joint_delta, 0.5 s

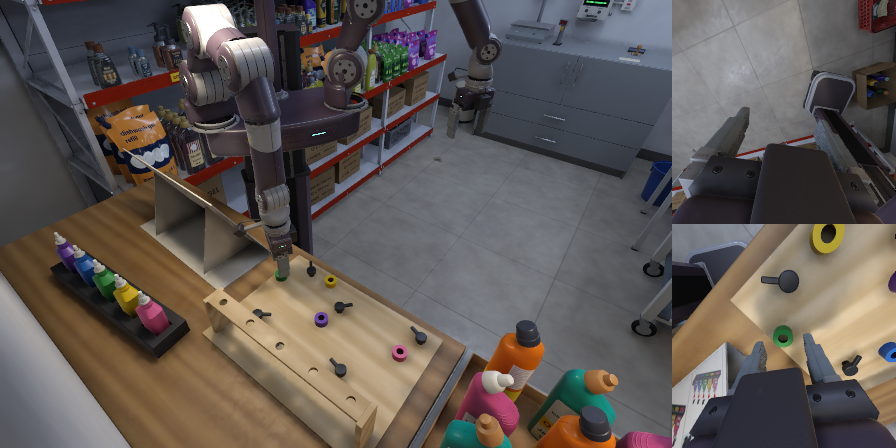R joints -15 37 52 89 1 2 -76, 348 -108 61, -1 0 -100, 100 1 -1, 54. L joints 60 17 21 107 0 36 -60, 239 501 294, 0 0 -100, 0 -100 0, 94. Torso joints 897. Base. Camera 1036 -225 762, -72 29 -64, 36 93 1

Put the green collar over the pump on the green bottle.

R498498518481529500472500 L500503497500501501499500 B500500500
